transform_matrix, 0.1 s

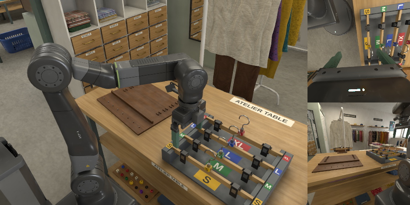R 317 -259 272, 0 0 -100, 99 -10 0, 110. Base. Camera -177 -564 834, 59 54 -59, 65 -76 -5
matrix: 0.103 0.995 0.004 0.317 0.995 -0.103 0.002 -0.259 0.002 0.004 -1.000 0.272; gripper: 0.110
base: 0.000 0.000 0.000

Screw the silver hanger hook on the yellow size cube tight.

done
